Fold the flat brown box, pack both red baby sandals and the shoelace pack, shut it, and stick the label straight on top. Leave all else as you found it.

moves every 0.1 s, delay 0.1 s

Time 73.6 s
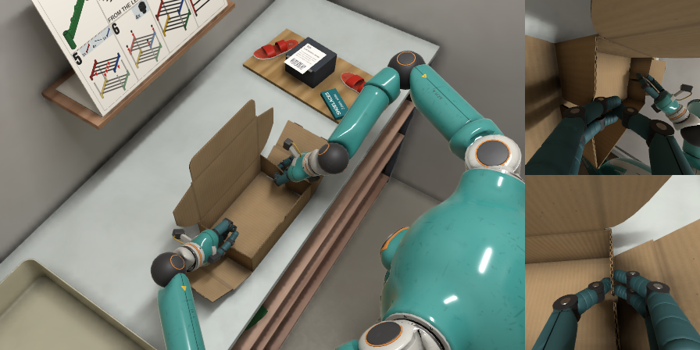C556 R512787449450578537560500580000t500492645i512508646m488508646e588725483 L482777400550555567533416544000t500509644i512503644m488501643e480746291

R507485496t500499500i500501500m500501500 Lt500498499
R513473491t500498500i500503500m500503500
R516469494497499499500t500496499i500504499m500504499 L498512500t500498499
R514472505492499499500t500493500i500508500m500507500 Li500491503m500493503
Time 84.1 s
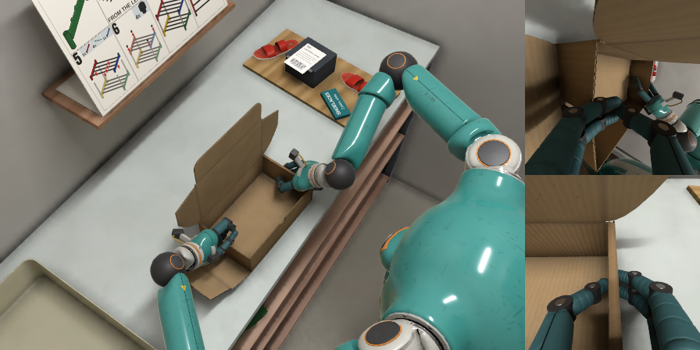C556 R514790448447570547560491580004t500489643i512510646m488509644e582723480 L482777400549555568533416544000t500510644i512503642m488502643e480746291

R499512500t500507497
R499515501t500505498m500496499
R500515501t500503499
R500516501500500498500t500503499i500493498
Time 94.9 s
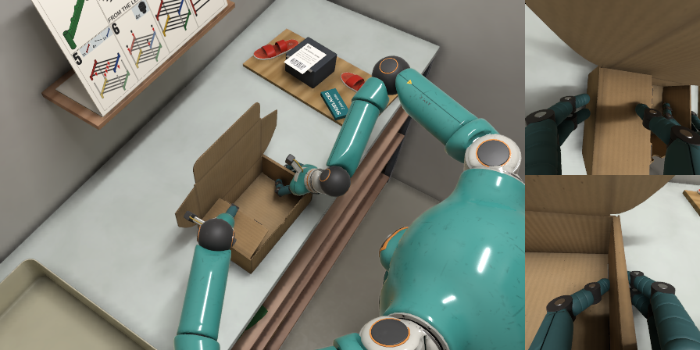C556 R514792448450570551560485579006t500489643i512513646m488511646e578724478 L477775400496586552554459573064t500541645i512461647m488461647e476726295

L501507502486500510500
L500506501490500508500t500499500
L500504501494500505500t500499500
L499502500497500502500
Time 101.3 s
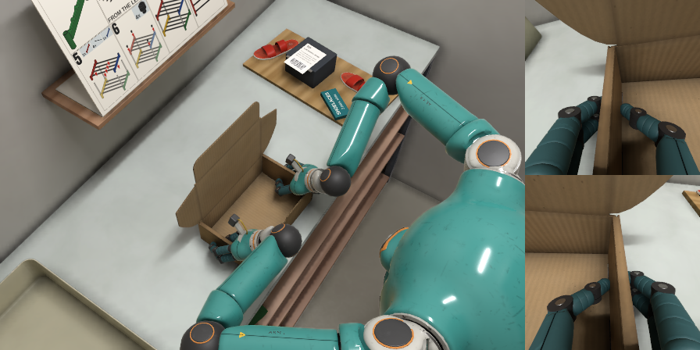C556 R514792448450570551560485579005t500489643i512513646m488511646e579725478 L475791396434569529558522578006t500519643i512494647m488497646e475734317

L502502502
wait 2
Rt500501499i500497499m500497499 Lt500499500i500504499m500502499
Rt500501500i500499500m500499500 Lt500500499i500501500m500501500
Rt500498500i500501500m500502500 Lt500502500i500499500m500498500
Rt500497500i500503500m500503500 Lt500503500i500497500m500497500
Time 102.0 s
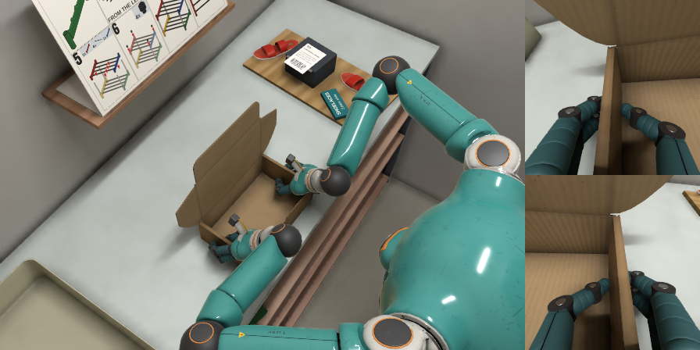C556 R514792448450570551560485579006t500489643i512514646m488512646e579725478 L475791396434569529558522578007t500519644i512493647m488496646e475734317

Rt500495501i500504500m500504500 Lt500504500i500497499m500496499
Rt500491501i500508500m500509500 Lt500509501i500489499m500488500
Rt500490501i500508500m500509500 Li500482498m500480500
Rt500491501i500506500 Lt500505501i500485499m500484500
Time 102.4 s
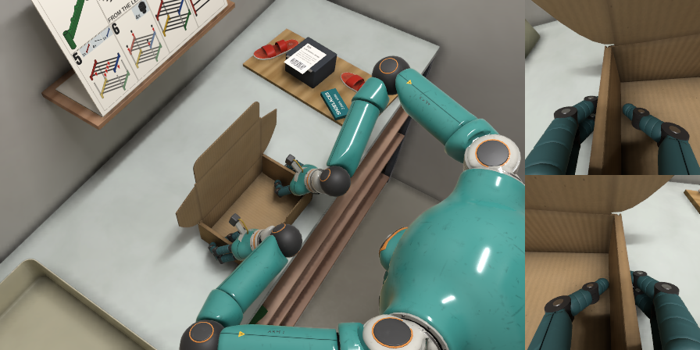C556 R514793448450570551559485579015t500485644i512518647m488516646e579725479 L475791397434569530559522578017t500524644i512488647m488491646e475734318

Lt500500501i500492500m500491501
Rt500497501 Lt500496501i500499501
hold
Li500501500
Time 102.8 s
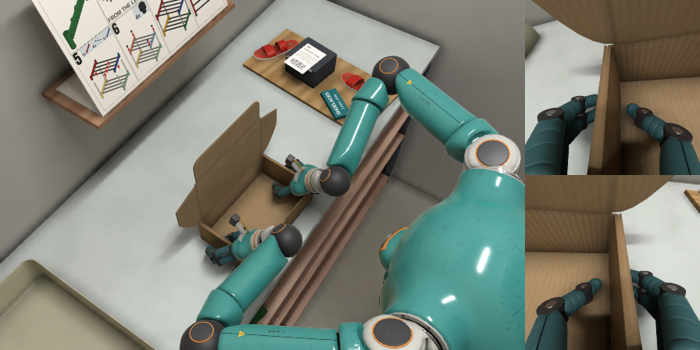C556 R514793448450570551559485579030t500476645i512524647m488523646e579725478 L475791397434569530559522578035t500528645i512475646m488476647e475734318

Lt500499500
hold
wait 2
R501500501499500501500 L499499500501500498500
R501497502496500501500 L499495500504499495500
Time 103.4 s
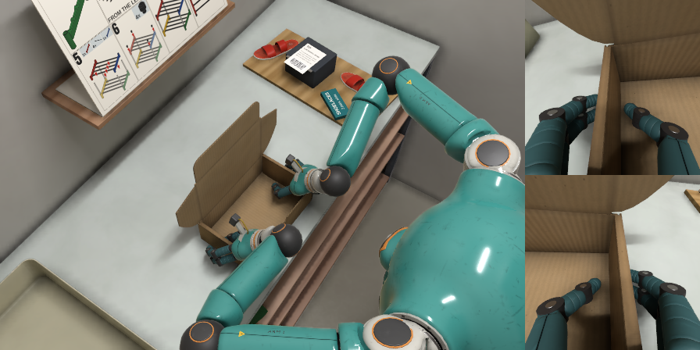C556 R514793448450570550559485579031t500475645i512524647m488523646e579725478 L475791397434569530559522578032t500525645i512476647m488476647e475734318

R501491502492500500500 L499491499506499490500
R501485501487500499500 L499486498507499484500
R501481500483500496500 L499482497504499480500
R502479500481500492500 L500480498499500478500
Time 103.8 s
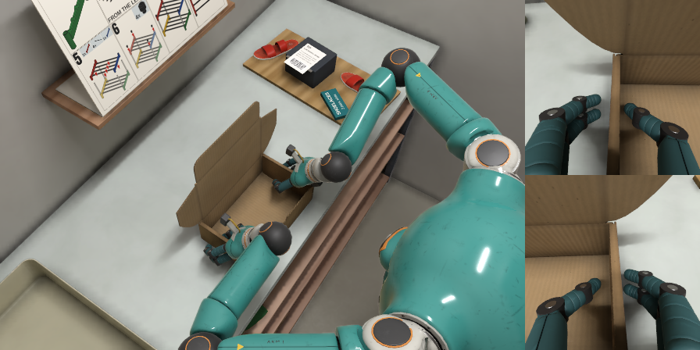C556 R514788448451578540559496580031t500475645i512524647m488523646e584721482 L475787396447578535560505580032t500525645i512476647m488476647e475731311

R503478499480500489500 L502479498496501477500
R504478497480499487500e517478505 L504479497494501477500
R505478495480498488500e514482503 L506479496494502477500
R504478494479497490500e514487503 L507479497497503477500
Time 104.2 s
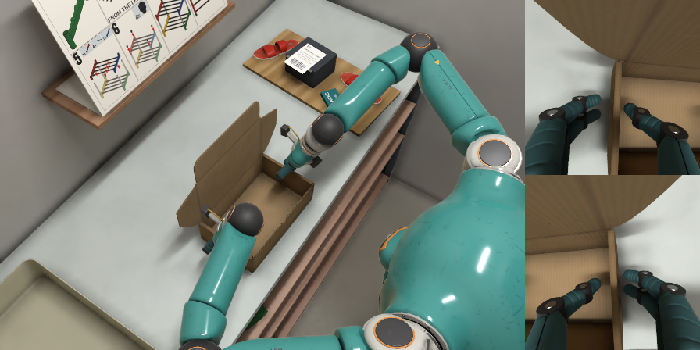C556 R516779447465593514559510580031t500475645i512524647m488523646e593712485 L477778395476593529559490580032t500525645i512476647m488476647e474722305

R503482494481497494500e514495504 L507482498500503479500
R502485496484498498500 L505486500502502484500
R502492497490498499500 L504493500502502490500
R500496499496499500500 L502496500501501496500
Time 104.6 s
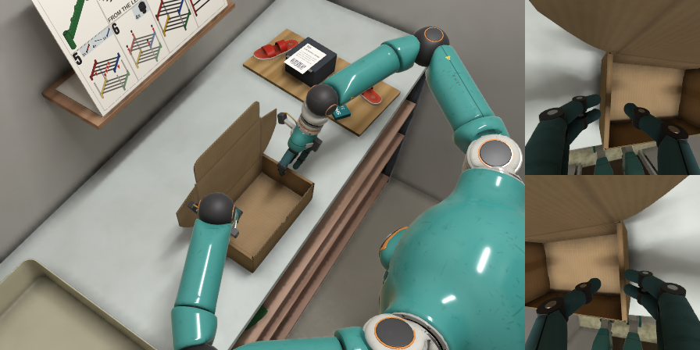C556 R518772444472595488558526577031t500475645i512524647m488523646e599709486 L480771395503595530558474577032t500525645i512476647m488476647e475719303

hold
hold
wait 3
R502500499 L500501499
hold
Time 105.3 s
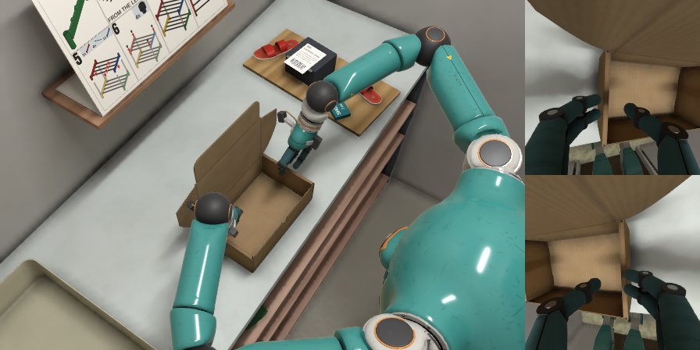C556 R518771444472595487557527577031t500475645i512524647m488523646e600709487 L481770395505595530558472577032t500525645i512476647m488476647e475719302

hold
hold
R499500500497500501500t500505500i500495500m500496500 L501500501501500498500t500495500i500505500m500506500
R498500499495499502500 L501501502503500496500
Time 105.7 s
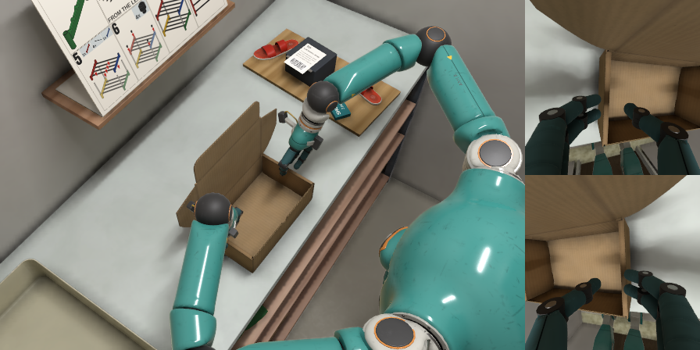C556 R518771444472595487557527577031t500475645i512524647m488523646e600709487 L481770394505595530558472577032t500525645i512476647m488476647e475719302

R497501497491499504500t500505500i500495500m500496500 L502502504506501493500t500495500i500505500m500506500
R496502495488498505500t500505500i500495500m500496500 L504502505509502490500t500495500i500505500m500506500
R496502494486498506500t500505500i500495500m500496500 L504502506511503488500t500495500i500505500m500506500
R495501494485498507500t500505500i500495500m500496500 L504502506512503487500t500495500i500505500m500506500
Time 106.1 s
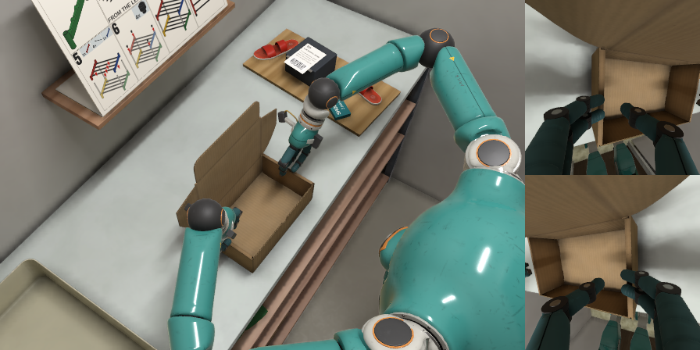C556 R517772442468591475554540574021t500481645i512519647m488519646e603712488 L482771396515591538555461573020t500519645i512481647m488483647e475722299

R495502495484498508500t500505500i500495500m500496500 L504502506512502487500t500495500i500505500m500506500
R495502495484498508500t500505500i500495500m500496500 L504502507511502487500t500495500i500505500m500506499
R495502495485498507500t500505500i500495500m500496500 L505503507511502487500t500495500i500505500m500506499e502514495
R494501495486498506500t500505500i500495500m500496500 L504503506510502489500t500495500i500505500m500506500e502514496
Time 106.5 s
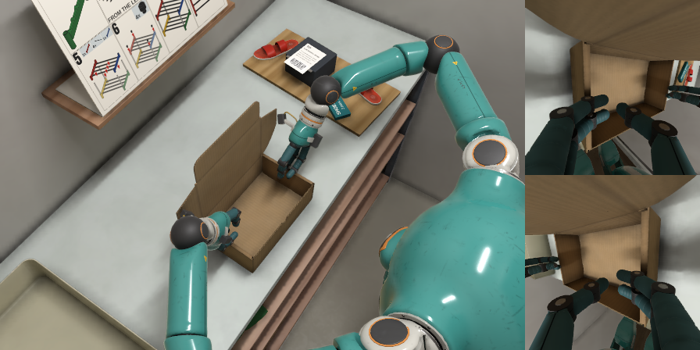C556 R515772439460579453547561564010t500487645i512513647m488514646e609719489 L484771399533579552548439563008t500513645i512487647m488489647e476729295

R496501496490498505500t500505500i500495500m500496500 L502502504507501492500t500495500i500505500m500505500
R498501498494499503500t500505500i500495500m500496500 L502500503505501495500t500495500i500505500
Ri500495500m500496500 Lt500499500i500501500m500501500
Rm500496500 L501501500501500499500t500493497i500506498m500506498
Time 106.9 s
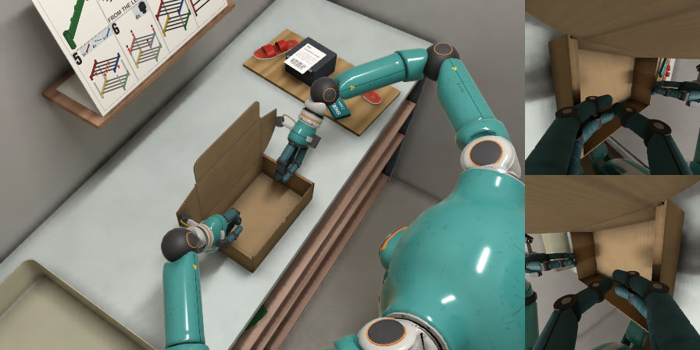C556 R513772437456568441540574554000t500493645i512508647m488510646e611725490 L485771401544568559540426554000t500507645i512492647m488495647e477734294

Rm500496500 Lt500484491i500513494m500514493
Rt500503499i500497499m500499500 Lt500475484i500520489m500521488
Rt500512494i500490495m500492496 Lt500481489i500514493m500516492
R500501500t500521488i500483491m500486492 L500501500t500489494i500508496m500510495
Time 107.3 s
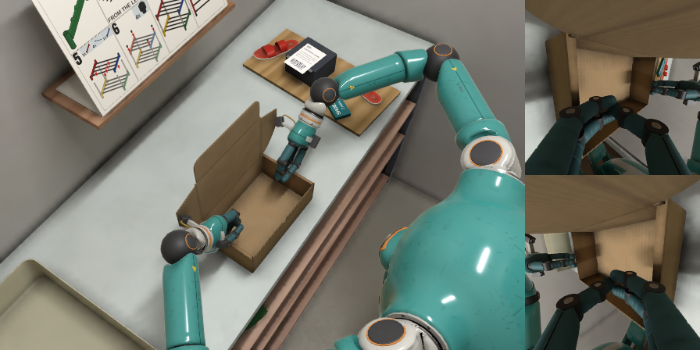C556 R513772437456567441540574554000t500494646i512505647m488506646e611725490 L486771402544567560540425553000t500502643i512498645m488498645e477734293

R500503500t500522486i500481490m500484491 L500503501t500497498i500502499m500504498
R500506501t500516491i500486493m500489495 L501505501t500503501i500497501m500499500
R500507501499499500500t500508495i500492496m500495498 L502507501
R500507501t500501499i500498499m500500501 L502508501
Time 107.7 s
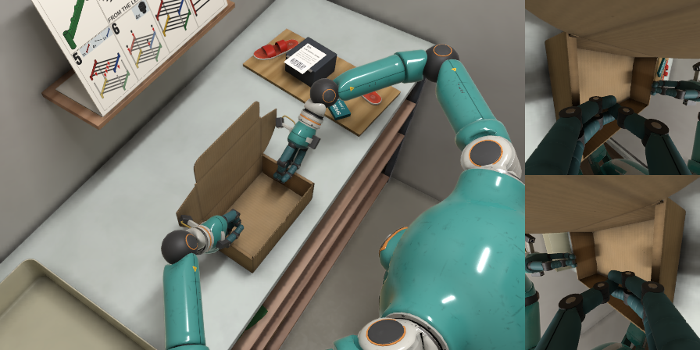C556 R513773437456567441540574554000t500499643i512502646m488504644e610726490 L486772402544567560540425553000t500504644i512497645m488498646e477735294

R500507501t500498500i500501500m500502501 L502508501500499500500t500501500
R500506502m500502501 L502508500
R500506501 L501508500
L501508500499500499500m500499500
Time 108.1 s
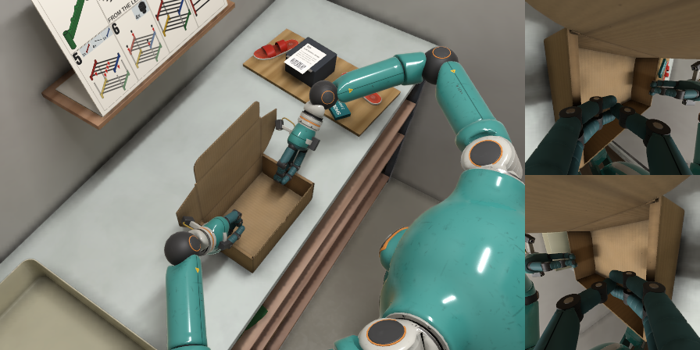C556 R513775437456567440539575554000t500496644i512504646m488503645e610727490 L486774402543567561540425553000t500506644i512498645m488498646e477735294

Rt500501500
Rm500504501
R500505501
hold
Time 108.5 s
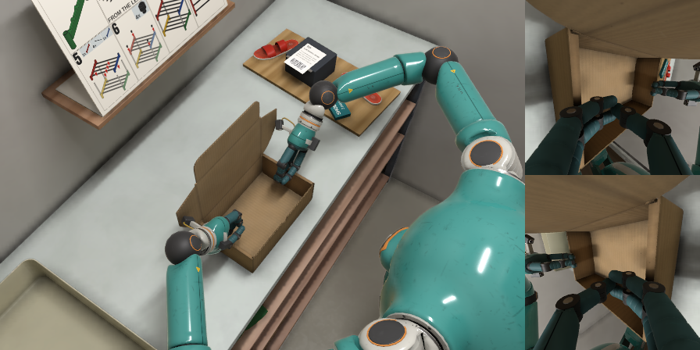C556 R513775437456567440540574554000t500495644i512503646m488503645e610727490 L486774402543567560540426554000t500506644i512498645m488498645e477735294

R500506501t500501499
R500509501 L501509500
R500512501e501502500 L501512500i500496501
R500515501 L501515500
R500516501t500501499 L501516500m500498501
